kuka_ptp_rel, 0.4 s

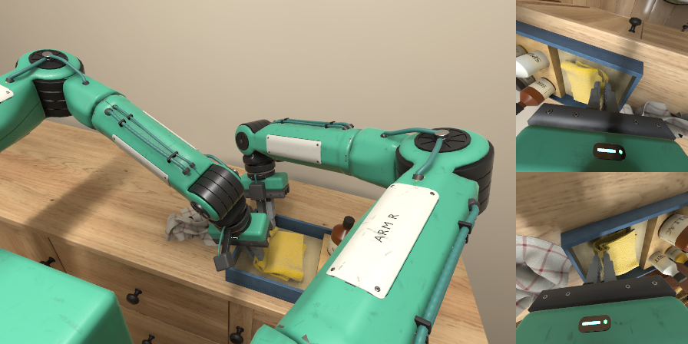R joints 102 25 -113 92 107 -95 -116, 564 -164 54, -27 -30 -92, 1 -95 31, 7. L joints 100 3 -105 107 74 -61 114, 468 -166 56, 27 -30 -92, -1 95 -32, 7. Torso joints 527. Base. Camera 71 -267 561, 78 22 -58, 32 -95 7

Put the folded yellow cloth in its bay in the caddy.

R: PTP_REL {A1 -2.53, A2 0.68, A3 0.49, A4 -0.12, A5 -1.27, A6 3.03, A7 -0.67}
R: GRIP(5.1)
L: PTP_REL {A1 -1.35, A2 -1.46, A3 -1.79, A4 -1.50, A5 -0.19, A6 -1.20, A7 -0.61}
L: GRIP(5.4)
